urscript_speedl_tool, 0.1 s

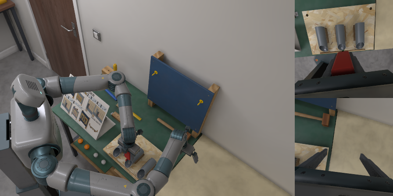R 304 1343 672, 33 94 10, 74 -19 -64, 128. L -32 1409 683, 0 100 1, 79 1 -62, 42. Base. Camera 2423, 4 78 63, 100 -6 0

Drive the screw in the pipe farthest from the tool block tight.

speedl(in_tool([0.000, 0.000, 0.000, 0.00, 0.00, 0.00]), a=5) # right
rq_move(0) # right
speedl(in_tool([-0.003, 0.190, -0.001, 0.00, 0.00, 0.00]), a=5) # left
rq_move(191) # left
set_base([0.000, 0.000, 0.00])
